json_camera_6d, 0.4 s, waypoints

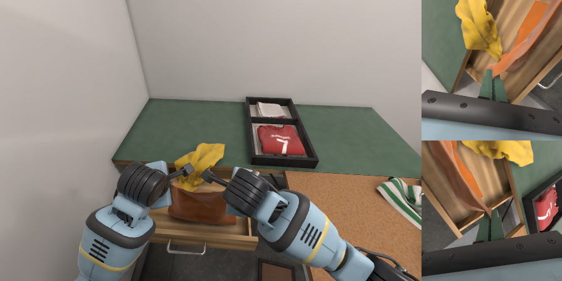R 75 150 573, 4 24 97, 21 -95 23, 2. L -126 135 585, 4 23 97, 20 95 -24, 2. Base. Head 5 42. Camera 1412, 0 -74 -67
{"right": {"position": [0.075, 0.150, 0.573], "rotation": [-0.977, -0.190, 0.091, 0.207, -0.951, 0.230], "gripper": 0.002}, "left": {"position": [-0.126, 0.135, 0.585], "rotation": [0.980, -0.200, 0.007, 0.196, 0.951, -0.238], "gripper": 0.002}, "base": [0.000, 0.000, 0.000], "head": [0.087, 0.733]}

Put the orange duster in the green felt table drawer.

{"right": {"position": [0.073, 0.176, 0.563], "rotation": [-0.977, -0.190, 0.093, 0.207, -0.951, 0.228], "gripper": 0.000}, "left": {"position": [-0.128, 0.161, 0.576], "rotation": [0.980, -0.200, 0.008, 0.196, 0.952, -0.237], "gripper": 0.000}, "base": [0.000, 0.000, 0.000], "head": [0.086, 0.730]}
